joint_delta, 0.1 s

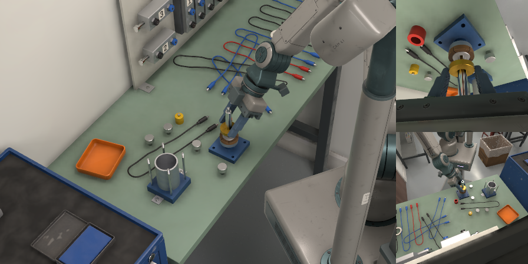R joints 28 37 51 133 13 14 90, 403 215 88, -2 53 -85, -100 -4 0, 44. Torso joints 513. Base. Camera -678 629 1336, 65 -20 -74, -34 -94 -5

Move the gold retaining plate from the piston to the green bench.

R546435553493530567507490 B500500500
